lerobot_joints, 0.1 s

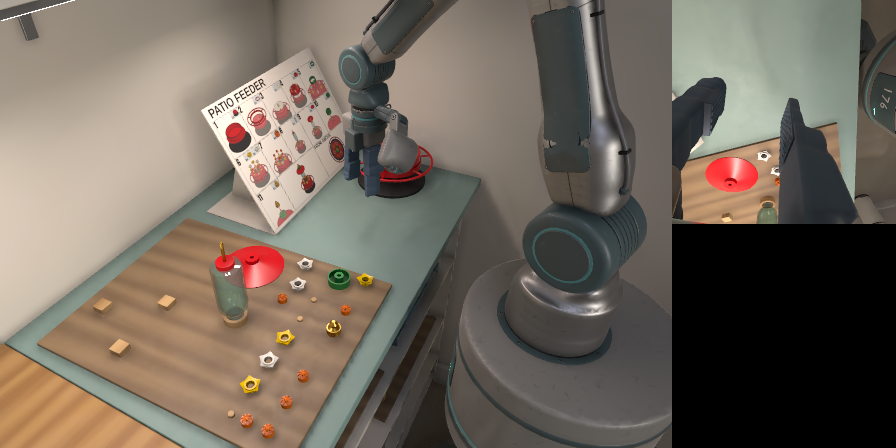R joints 19 15 122 0 47 -80, 420 -133 130, -8 3 -100, -88 48 8, 57. Torso joints 180. Base. Camera 64 645 694, 39 -69 -61, -88 -48 -1
{"j1.pos": 18.9, "j2.pos": 15.5, "j3.pos": 121.7, "j4.pos": 0.1, "j5.pos": 47.3, "j6.pos": -80.4, "grip.pos": 64, "t1.pos": 179.8, "forward.pos": 0.0, "left.pos": 0.0, "turn_left.pos": 0.0}

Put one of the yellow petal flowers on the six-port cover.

{"j1.pos": 10.5, "j2.pos": 14.5, "j3.pos": 124.9, "j4.pos": 2.6, "j5.pos": 46.1, "j6.pos": -73.9, "grip.pos": 64, "t1.pos": 179.8, "forward.pos": 0.1, "left.pos": 0.0, "turn_left.pos": 0.0}
